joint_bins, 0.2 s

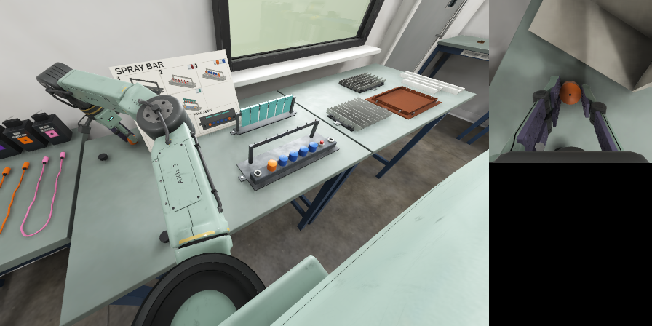R joints 14 107 -98 54 -87 96 -81, 900 101 36, 13 -23 -97, -87 -49 0, 28. Torso joints 586. Base. Camera 225 -39 454, 58 -34 -74, -50 -87 0

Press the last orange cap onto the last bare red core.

130 137 133 127 134 139 128 32 128 128 128 128
